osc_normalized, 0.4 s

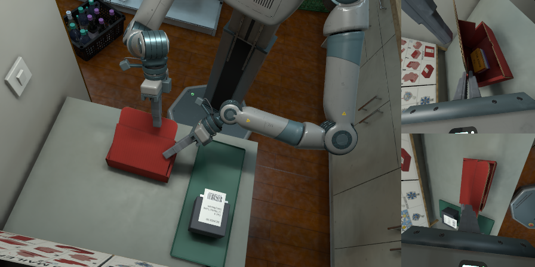R 591 -45 1072, 34 30 -89, -87 -26 -42, 0. L 628 26 980, 69 -44 -58, -69 -15 -70, 6. Base. Camera 960 189 1909, -44 -10 -89, -51 85 15

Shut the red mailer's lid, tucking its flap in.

[-0.118, -0.038, -0.227, 0.005, -0.022, 0.022, 1.00, -0.001, -0.002, 0.001, 0.000, 0.000, 0.000, 1.00, 0.000, 0.000, 0.000]
